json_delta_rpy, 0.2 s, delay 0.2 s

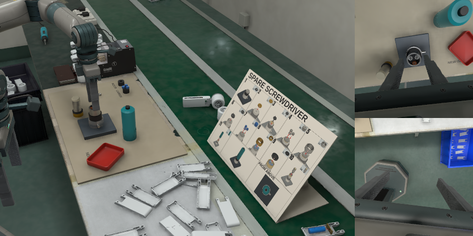R 408 -309 236, 0 0 -100, 0 -100 0, 128. L 596 195 119, 0 0 -100, 22 -98 0, 54. Base. Camera 651 -1083 897, 16 81 -56, 98 -19 0

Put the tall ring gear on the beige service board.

{"left": {"position": {"x": 0.3, "y": 0.1, "z": -3.1}}}
